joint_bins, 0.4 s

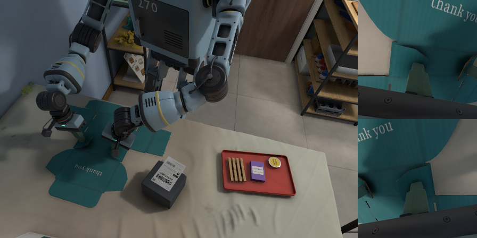R joints 57 -2 -29 40 36 -82 3, 546 -72 27, -7 28 -96, 25 -92 -29, 0. L joints 73 20 -95 68 80 -52 62, 509 66 28, 7 -30 -95, 22 -92 31, 0. Torso joints 506. Base. Camera 866 504 863, -58 -28 -77, -50 86 7

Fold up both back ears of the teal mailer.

131 125 128 116 128 135 124 0 125 124 129 121 129 130 124 0 128 128 128 128
